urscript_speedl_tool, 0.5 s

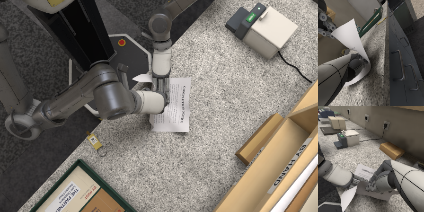R -28 819 232, -9 91 40, 97 18 -17, 0, tips 18 46 135, 19 58 137, 7 48 68, -11 47 60. L 11 972 338, 20 97 -11, 12 9 99, 37, tips 31 -107 99, 29 -155 104, 4 -166 110, -19 -156 106. Camera 953, -1 97 23, 100 1 0

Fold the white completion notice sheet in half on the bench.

speedl(in_tool([0.000, 0.000, 0.000, 0.00, 0.00, 0.00]), a=5) # right
rq_move(255) # right
set_thumb([0.000, 0.000, 0.000]) # right
set_index([0.000, 0.000, 0.000]) # right
set_middle([0.000, 0.000, 0.000]) # right
set_ring([0.000, 0.000, 0.000]) # right
speedl(in_tool([0.000, -0.001, -0.008, 0.00, 0.00, 0.00]), a=5) # left
rq_move(148) # left
set_thumb([0.000, 0.004, 0.004]) # left
set_index([0.000, 0.000, 0.000]) # left
set_middle([0.000, 0.000, 0.000]) # left
set_ring([0.000, 0.000, 0.000]) # left
